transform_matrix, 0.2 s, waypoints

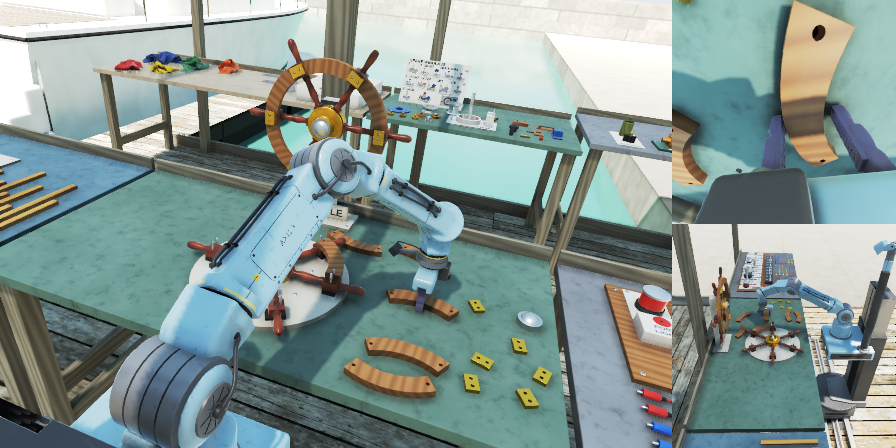R 640 -240 16, 0 0 -100, -100 5 0, 48. Base. Camera -251 -288 651, 84 26 -48, 34 -94 8
matrix: -0.048 -0.999 -0.001 0.640 -0.999 0.048 -0.001 -0.240 0.001 0.001 -1.000 0.016; gripper: 0.048
base: 0.000 0.000 0.000

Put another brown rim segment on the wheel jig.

matrix: -0.047 -0.999 -0.001 0.640 -0.999 0.047 -0.001 -0.240 0.002 0.001 -1.000 0.016; gripper: 0.008
